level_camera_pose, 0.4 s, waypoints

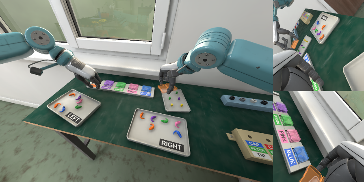R 125 273 329, 0 100 1, -30 -1 95, 30, tips 15 14 125, 15 75 125, 6 44 65. L -194 284 342, 6 97 22, -98 1 22, 9, tips 15 -28 124, 15 -62 125, 6 -43 74. Base. Camera 360, 0 67 74, 100 0 0
R531568332500600501470499595030t500500500i500500500m500500500 L452571335506597522402501522009t500500500i500500500m500500500 B500500500

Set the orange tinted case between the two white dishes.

R503571328500600501471499596015t500507500i501494499 L434574330501600501402500521006t500497499i500501500m500500499
